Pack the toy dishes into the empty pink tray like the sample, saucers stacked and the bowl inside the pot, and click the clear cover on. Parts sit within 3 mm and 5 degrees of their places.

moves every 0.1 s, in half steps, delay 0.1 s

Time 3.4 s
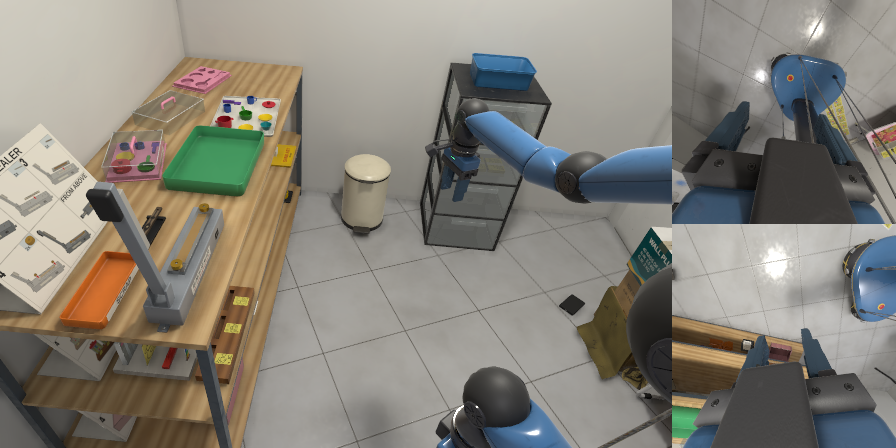C540 R587679499500600499536499407048e623614428 L555683317500600500579500561094e598635254

L518530466
L507518488
hold
hold
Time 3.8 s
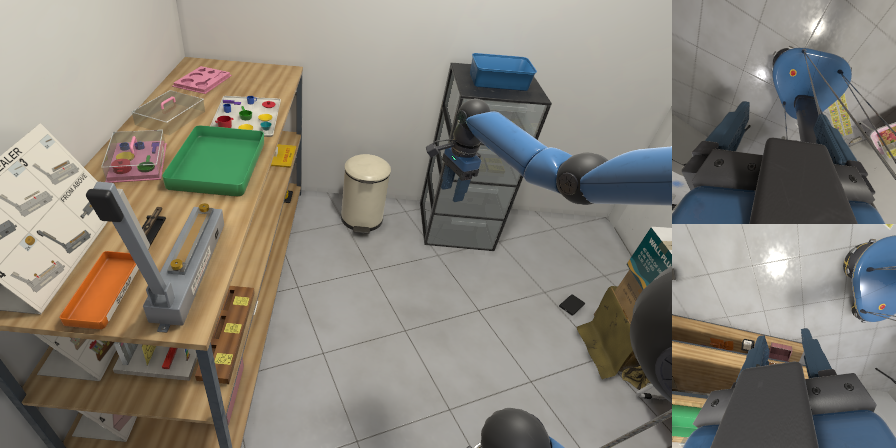C540 R588679499500600500537500407048e623615428 L559689310500600500579500561094e608626247

hold
hold
hold
R501498498
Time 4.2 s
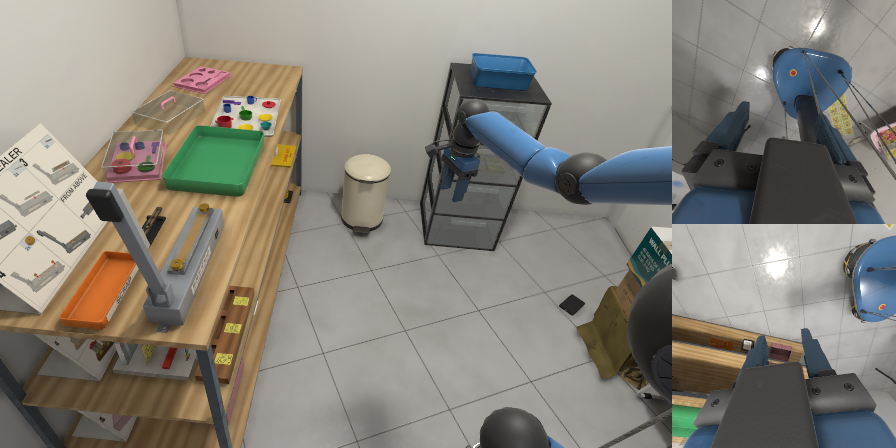C540 R587679499500600500537500407048e623615428 L559689310500600500579500561094e607626247

hold
hold
hold
B501499500
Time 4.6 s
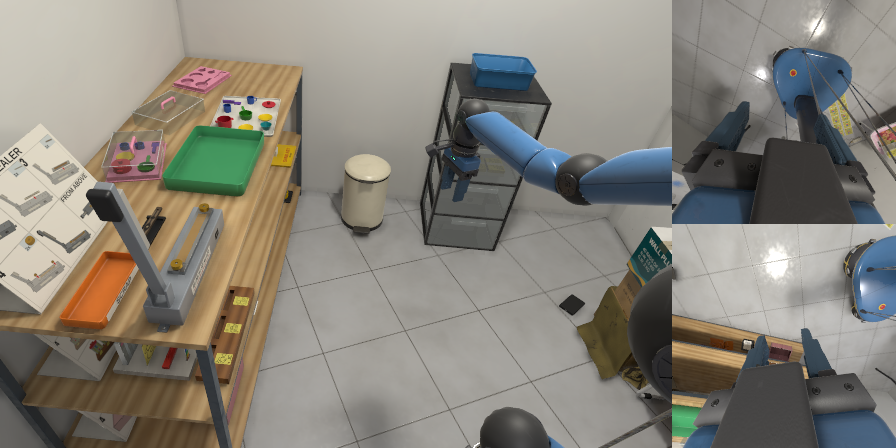C540 R587679499500600500537500407048e623615428 L559689311500600500579500561094e607626247

B502498501
B504497502
B505495503
B507493503
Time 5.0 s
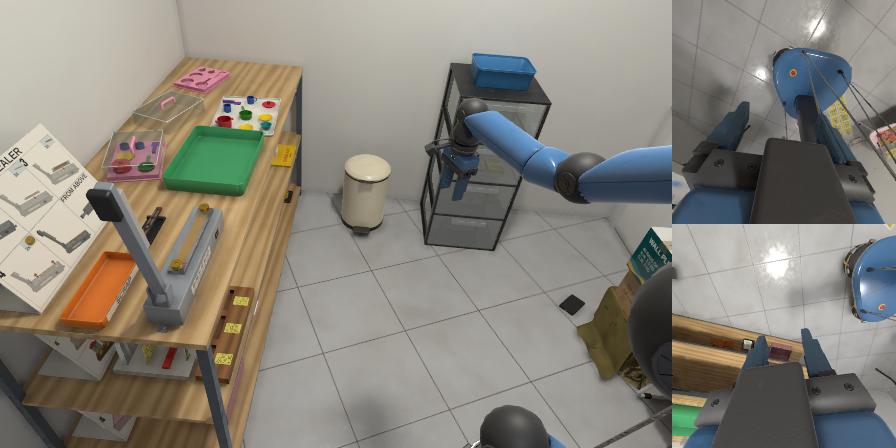C540 R587679501500600500537500407048e622615430 L559689312500600500579500561094e608626249

R501500503 B509492503
B510491504
B511489506
B513488506
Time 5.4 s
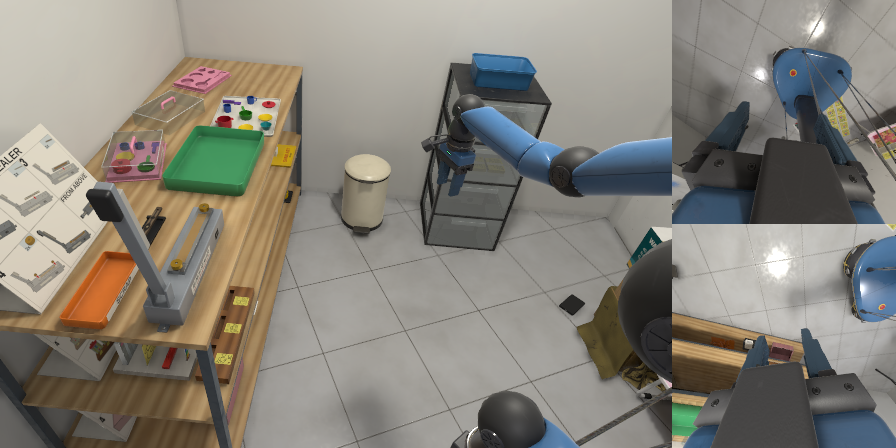C540 R585679506500600500538500408048e622615434 L559689317500600500578500562094e609626253

B515487506
B516485507
B517483508
B519482508
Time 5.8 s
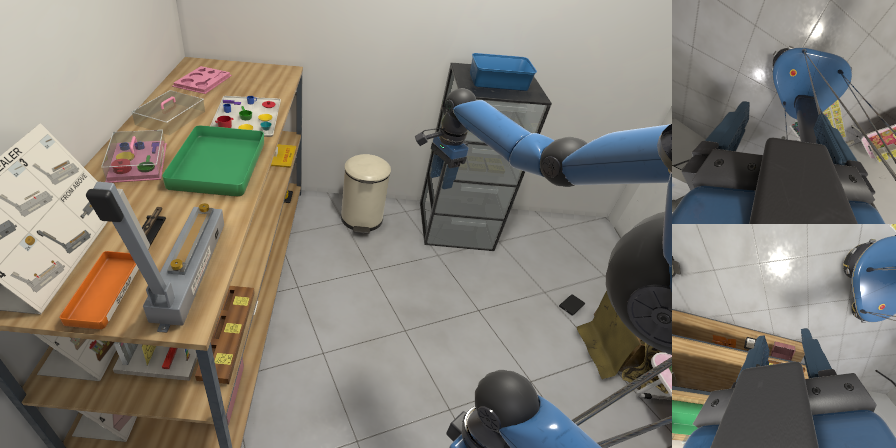C540 R582679514500600500540500408048e620615443 L560689324500600500577500564094e611626262

B520481509
B522480510
B523479511
B524478511
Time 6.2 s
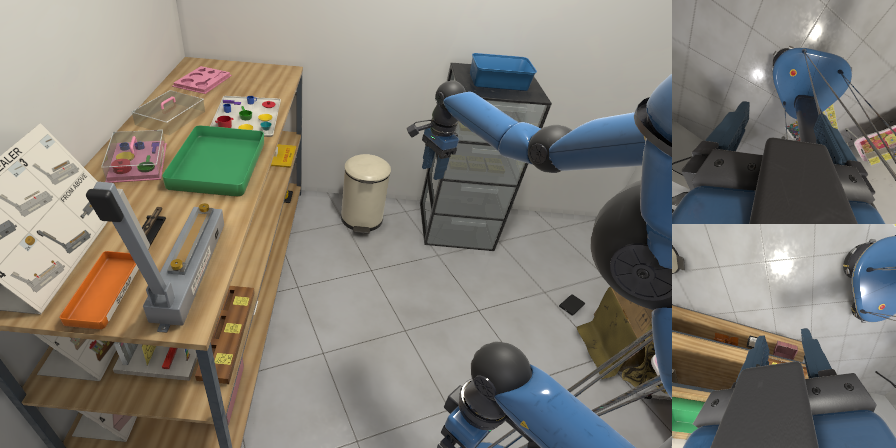C540 R577679525499600500543500410048e618615455 L561689335500600500575500566094e614626273

B526477511
B527475512
B528474513
B529473513
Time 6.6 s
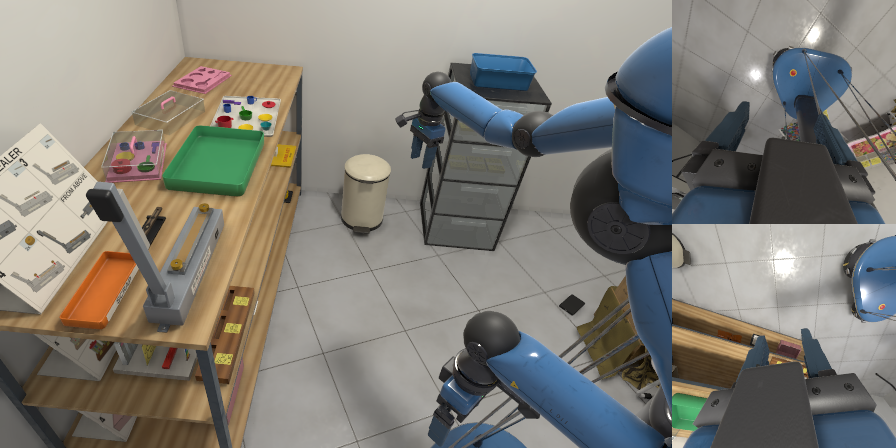C540 R571679539500600500546500411048e614615470 L562689348500600500572500569094e616626288

B531472513
B532471514
B532470514
B533469515
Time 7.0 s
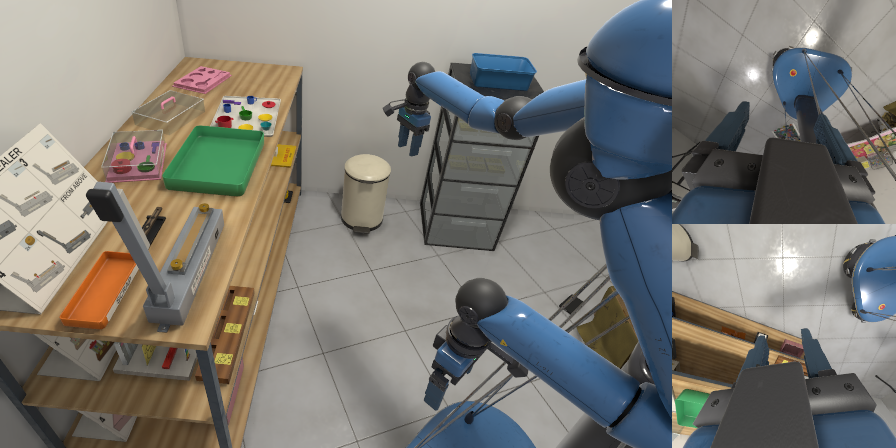C540 R563679556500600500550500413048e609615488 L562689365500600500570500572094e619626307

B535468516
B536467516
B537466516
B537466516
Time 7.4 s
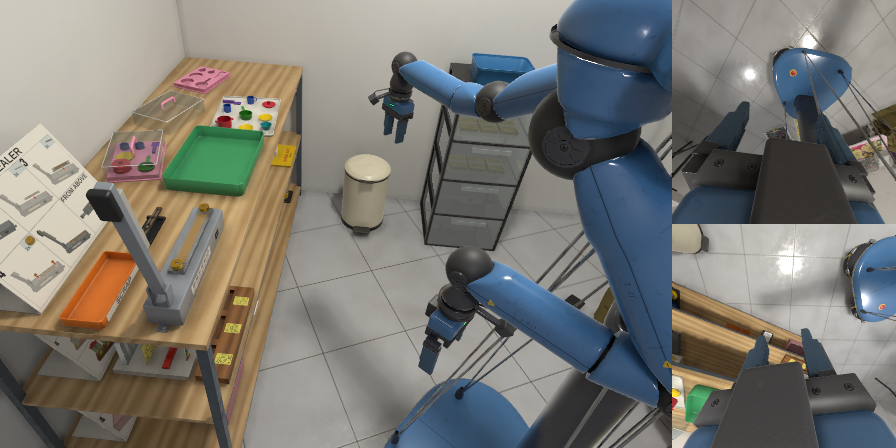C540 R553679574500600500554500416048e602615508 L561689383500600500566500575094e621626327

B538466517
B539465518
B540464518
B540463517
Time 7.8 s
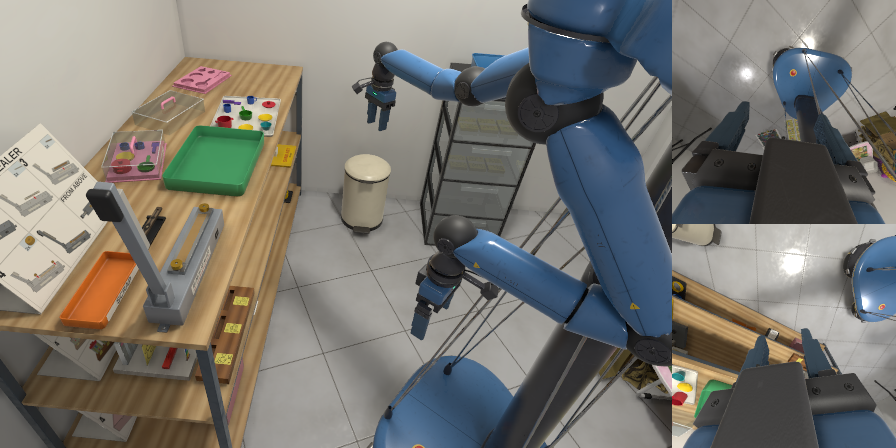C540 R541679592500600500559500419048e593615529 L559689402500600500562500579094e621626350

B540463518
B541462518
B542462518
B542461519
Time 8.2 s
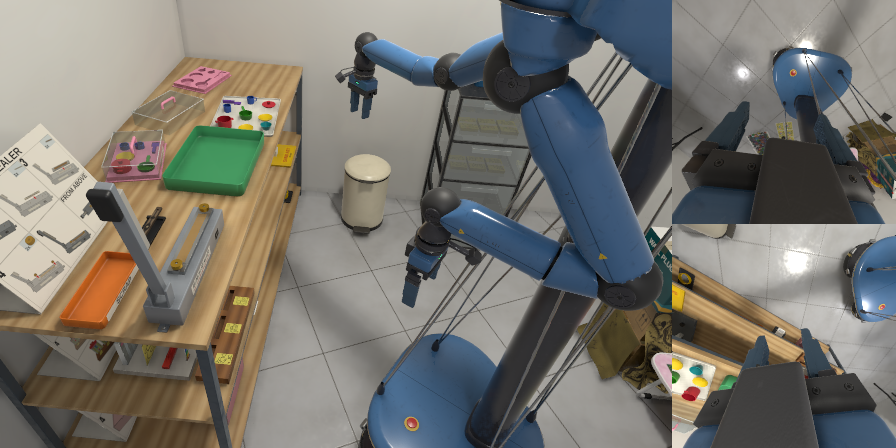C540 R527679612500600500563500422048e583615551 L556689423500600500557500582094e621626374

B542461519
B543461519
B544461519
B544461519
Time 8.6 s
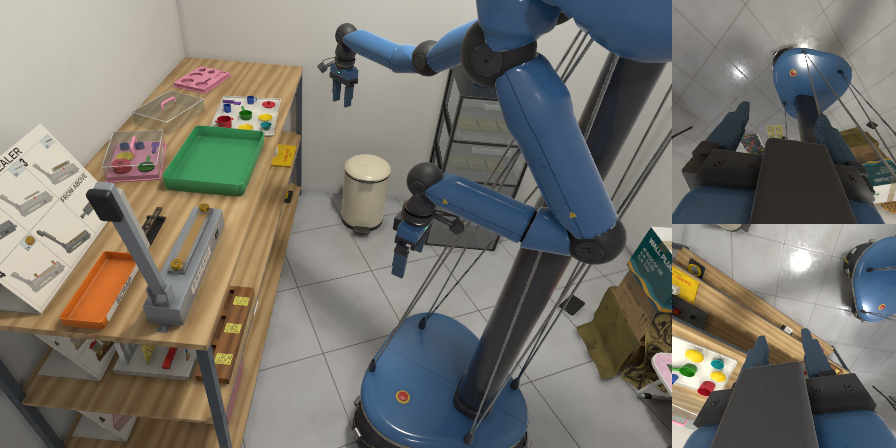C540 R509679634500600500568500427048e568615580 L551689447500600500552500586094e619626406

B543461519
B543460519
B543460519
B544461520
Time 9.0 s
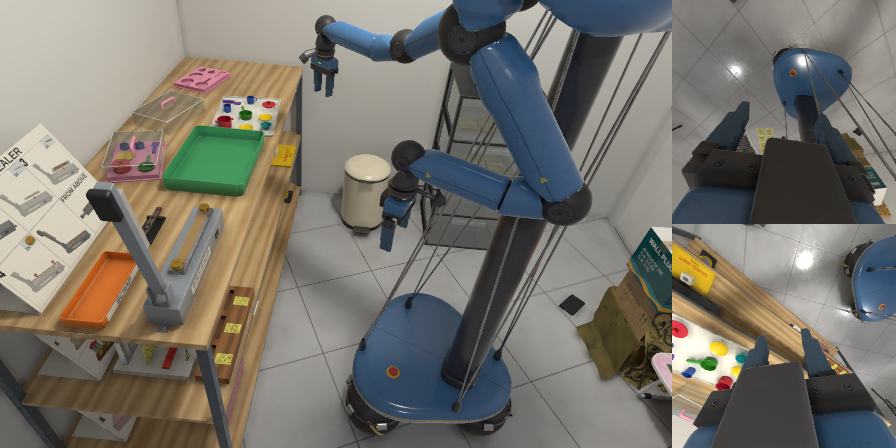C540 R492679653500600500572500431048e554615602 L545689469500600500547500588094e615626432

B543461520
R499500499 B543460519
B543461518
B543462519
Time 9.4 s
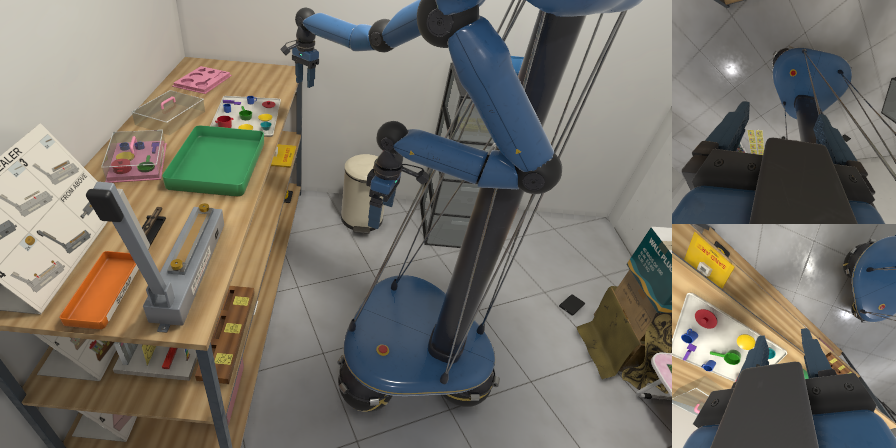C540 R474679670500600500576500435048e539615624 L537689490500600500541500591094e610626457

B542462519
B541462518
B541462518
B541462518
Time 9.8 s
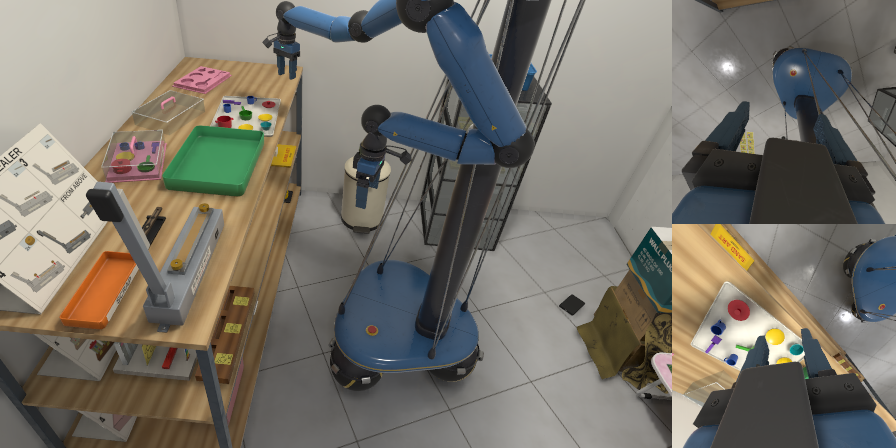C540 R456679686500600500580500440048e523615643 L529689510500600500536500593094e604626481

B541463518
B540464518
B539465518
B538465517
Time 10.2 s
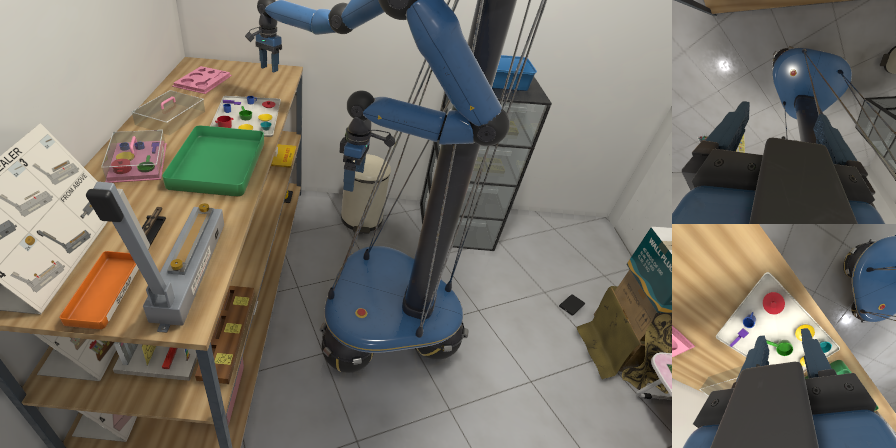C540 R437679700500600500583500444048e506615661 L520689529500600500531500595094e596626504

B537466516
B536466516
B535467516
B535468515
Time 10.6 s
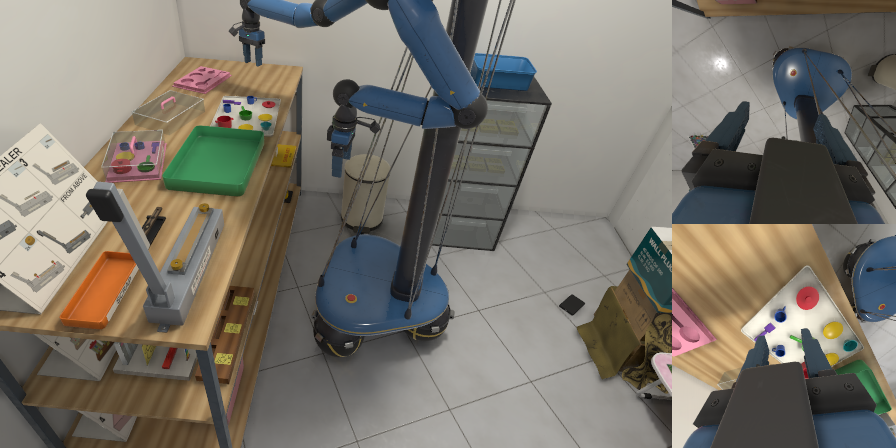C540 R421679711500600500585500448048e495615673 L512689543500600500526500596094e590626519

B534470515
B533470515
B532471514
B530472513
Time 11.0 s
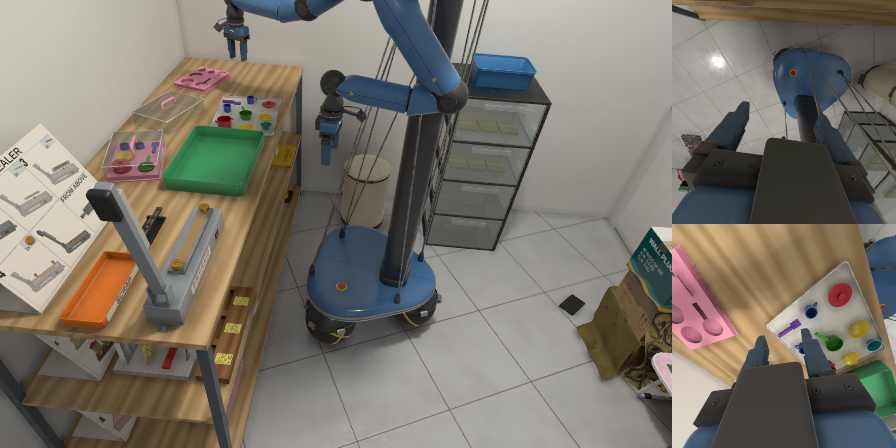C540 R404679721500600500588500452048e479615687 L503689558500600500522500598094e582626538

B529473513
B528474513
B527475512
B526476511
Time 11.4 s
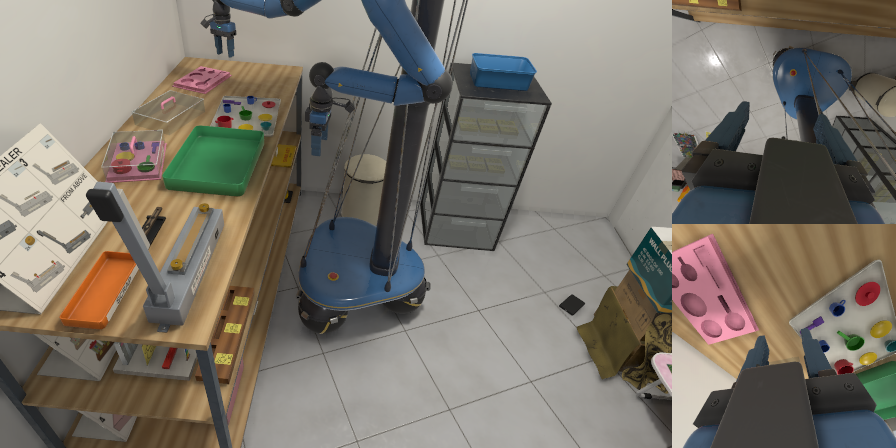C540 R390679730500600500590500456048e466615699 L495689570500600500518500598094e574626554

B525477511
B523479511
B521480510
B520481509
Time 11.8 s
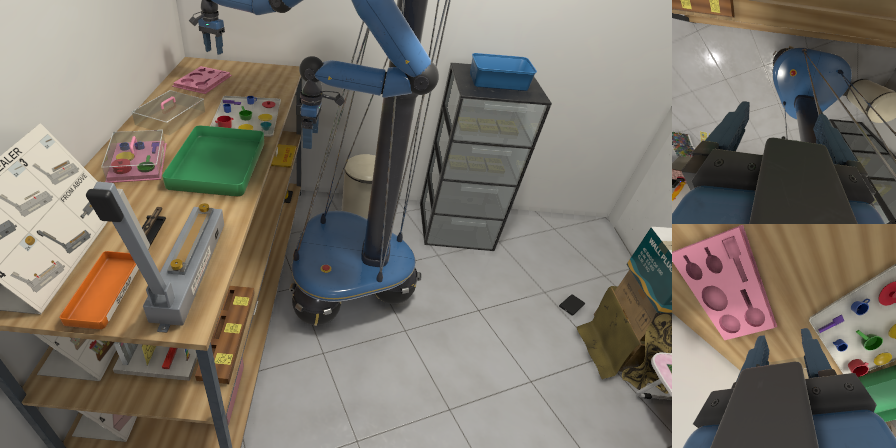C540 R376679737500600500591500459048e451615710 L487689582500600500514500599094e566626570

B519482508
B518484508
B516485507
B514487506
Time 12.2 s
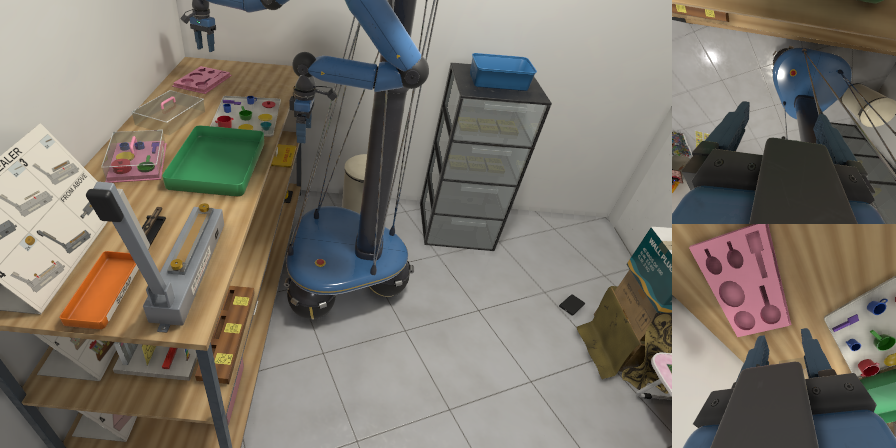C540 R366679742500600500592500461048e442615717 L481689589500600500512500599094e560626579

B513488506
B512489506
B510490505
B508492503
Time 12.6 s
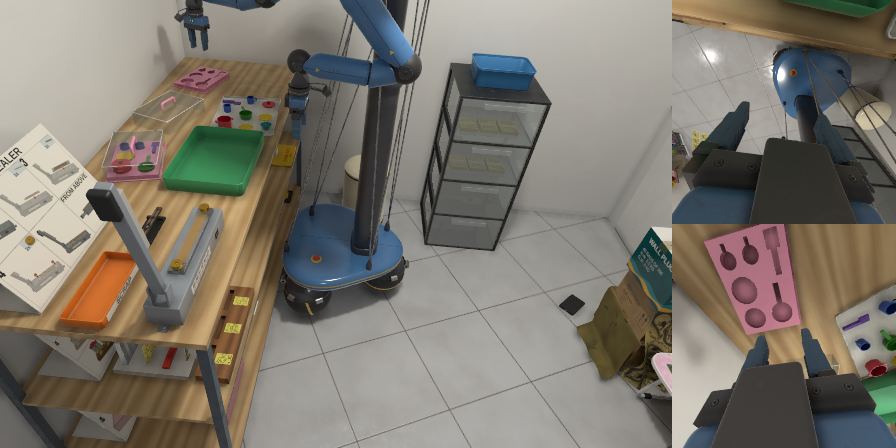C540 R360679744500600500593500463048e436615721 L477689594500600500510500599094e557626585

B507494503
B506495503
B504496502
B502498501
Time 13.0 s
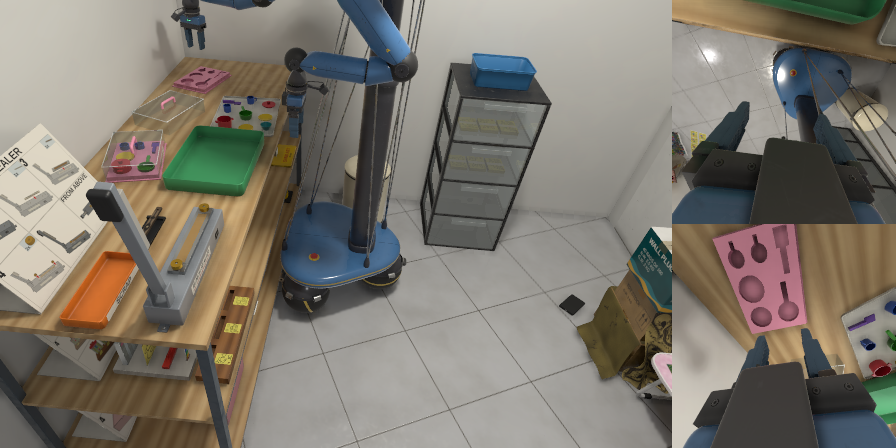C540 R357679746500600500593500464048e433615723 L475689596500600500509500600094e555626588

hold
hold
hold
hold
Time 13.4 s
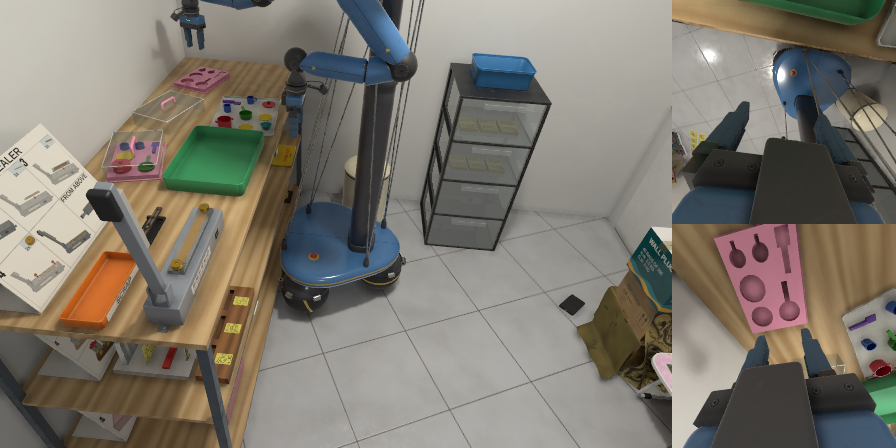C540 R357679746500600500593500464048e433615723 L475689596500600500509500600094e555626588

hold
B501499500
B506496500
B513492500
